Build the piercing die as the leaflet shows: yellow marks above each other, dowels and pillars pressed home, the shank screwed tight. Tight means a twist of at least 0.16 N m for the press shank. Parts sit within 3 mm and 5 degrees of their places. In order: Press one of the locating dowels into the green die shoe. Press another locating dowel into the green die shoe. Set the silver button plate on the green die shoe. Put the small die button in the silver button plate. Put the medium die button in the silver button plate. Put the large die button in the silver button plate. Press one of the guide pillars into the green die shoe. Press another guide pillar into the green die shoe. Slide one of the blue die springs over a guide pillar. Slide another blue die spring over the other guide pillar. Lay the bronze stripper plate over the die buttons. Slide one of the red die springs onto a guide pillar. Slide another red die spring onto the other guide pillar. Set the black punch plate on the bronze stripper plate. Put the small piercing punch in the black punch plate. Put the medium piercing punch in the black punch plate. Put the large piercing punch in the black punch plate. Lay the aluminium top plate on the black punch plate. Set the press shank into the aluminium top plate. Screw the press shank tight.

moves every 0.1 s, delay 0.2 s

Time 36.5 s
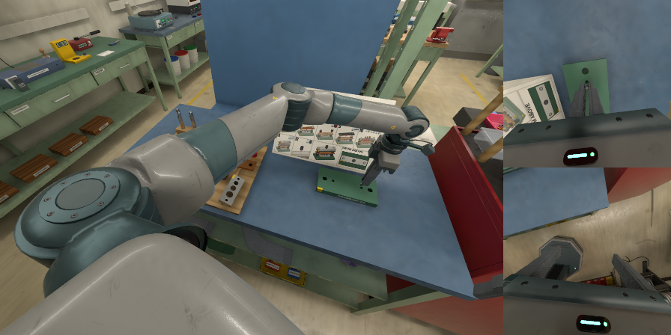C549 R617608252500600500574500433128e651576184 L607649357500600500466500406009e522569357 E542548

hold
hold
hold
L498502499
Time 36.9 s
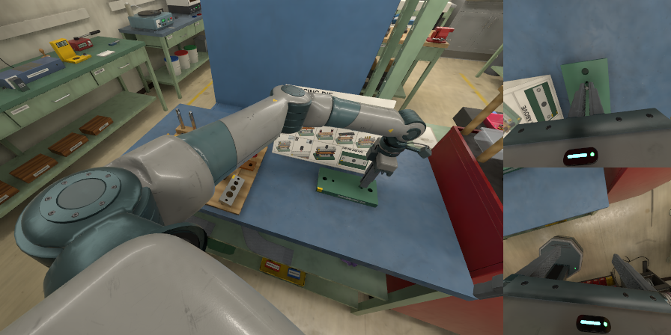C549 R617608252500600500574500433128e651576184 L607651357500600500466500406009e522570357 E542548

L498505499
L498507499
L499509500
L498511500
L498513500
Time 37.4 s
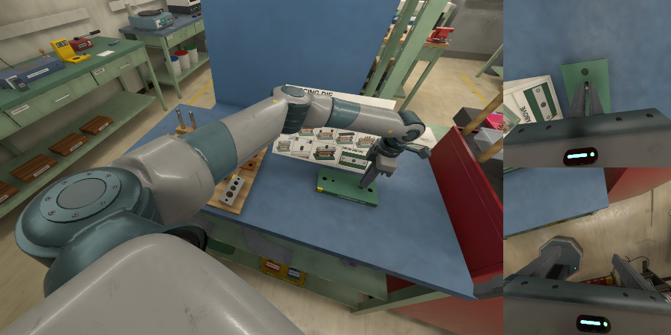C549 R617608252500600500574500433128e651576184 L607652357500600500466500406009e522570357 E542548

L498514500
hold
hold
L496511500
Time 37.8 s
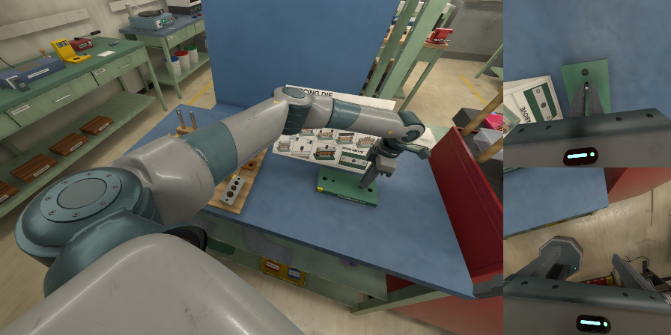C548 R617608252500600500574500433128e652577185 L608652358501600500466500406009e523571357 E542548

L496508500
L496505501
L496503501
L495502501
